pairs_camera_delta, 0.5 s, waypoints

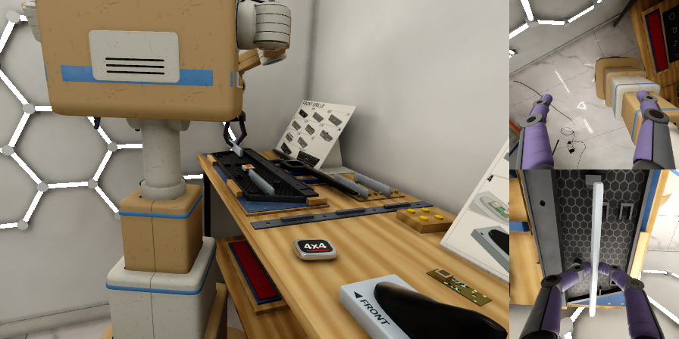R -85 -109 1249, -3 96 30, -94 7 -32, 6, tips 0 -11 145, 0 11 146. L -492 -154 1051, -4 96 27, 100 5 -5, 126, tips 0 75 146, 0 -74 147. Base. Camera 328, 3 -96 -27

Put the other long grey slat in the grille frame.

R: position x=-15 y=+14 z=+20 rotation rx=+1.0 ry=+0.2 rz=+0.0 grip=-6 thumb thumb_x=+0 thumb_y=+20 thumb_z=-10 index index_x=+0 index_y=-29 index_z=-17 | L: position x=+0 y=+0 z=+0 rotation rx=+0.0 ry=+0.0 rz=-0.1 | base forward=+0 left=+0 turn_left=+0.0
